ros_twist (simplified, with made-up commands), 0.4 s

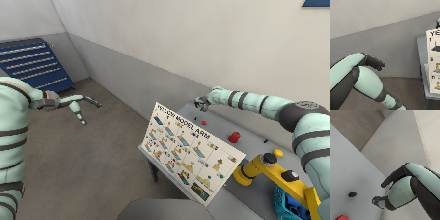R 658 -209 126, 12 -19 -97, 83 56 -1, 14, tips 13 20 105, 13 58 106, 5 37 62. L 419 309 309, -3 -42 -91, -100 9 0, 81, tips 13 10 103, 18 -89 104, 3 -90 105. Base. Head 2 40. Camera 116 3 631, 72 2 -70, 3 -100 0

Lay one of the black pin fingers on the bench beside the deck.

right_twist: {linear: {x: 0.008, y: -0.001, z: -0.139}, angular: {x: -0.04, y: -0.02, z: -0.15}}
right_gripper: {position: 0.015}
right_thumb: {thumb_x: 0.000, thumb_y: 0.000, thumb_z: 0.000}
right_index: {index_x: 0.000, index_y: 0.000, index_z: 0.000}
right_middle: {middle_x: 0.000, middle_y: 0.000, middle_z: 0.000}
left_twist: {linear: {x: 0.000, y: 0.001, z: 0.000}, angular: {x: 0.00, y: 0.00, z: 0.00}}
left_gripper: {position: 0.081}
left_thumb: {thumb_x: 0.000, thumb_y: 0.000, thumb_z: 0.000}
left_index: {index_x: 0.000, index_y: 0.000, index_z: 0.000}
left_middle: {middle_x: 0.000, middle_y: 0.000, middle_z: 0.000}
cmd_vel: {linear: {x: 0.000, y: 0.000}, angular: {z: 0.000}}
head: {pan: 0.00, tilt: 0.00}
